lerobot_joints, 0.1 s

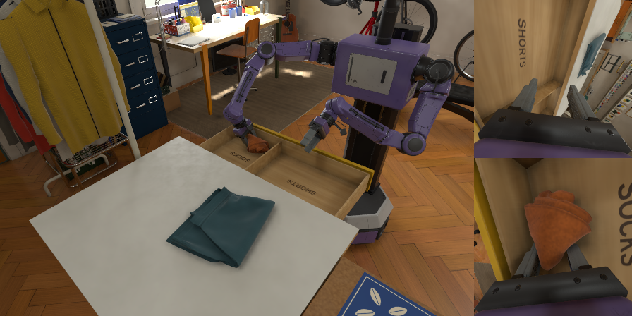R joints 100 52 37 72 -24 -84 116, 456 -408 704, -36 23 -90, 93 0 -37, 48. L joints 31 7 119 110 -45 102 117, 510 -64 850, 81 -14 -57, 58 0 82, 60. Torso joints 670. Base. Camera 1431 418 1567, -57 -55 -60, -66 75 -5
{"right_j1.pos": 99.9, "right_j2.pos": 52.4, "right_j3.pos": 37.2, "right_j4.pos": 71.6, "right_j5.pos": -24.0, "right_j6.pos": -84.4, "right_j7.pos": 116.1, "right_grip.pos": 52, "left_j1.pos": 30.8, "left_j2.pos": 7.3, "left_j3.pos": 119.3, "left_j4.pos": 110.2, "left_j5.pos": -45.0, "left_j6.pos": 102.1, "left_j7.pos": 117.3, "left_grip.pos": 64, "t1.pos": 670.4, "forward.pos": 0.0, "left.pos": 0.0, "turn_left.pos": 0.0}

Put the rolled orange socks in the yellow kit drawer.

{"right_j1.pos": 101.0, "right_j2.pos": 53.4, "right_j3.pos": 36.8, "right_j4.pos": 70.1, "right_j5.pos": -24.6, "right_j6.pos": -87.1, "right_j7.pos": 115.9, "right_grip.pos": 53, "left_j1.pos": 30.7, "left_j2.pos": 7.4, "left_j3.pos": 119.2, "left_j4.pos": 110.3, "left_j5.pos": -45.0, "left_j6.pos": 102.1, "left_j7.pos": 117.3, "left_grip.pos": 64, "t1.pos": 670.5, "forward.pos": -0.2, "left.pos": 0.0, "turn_left.pos": 0.0}
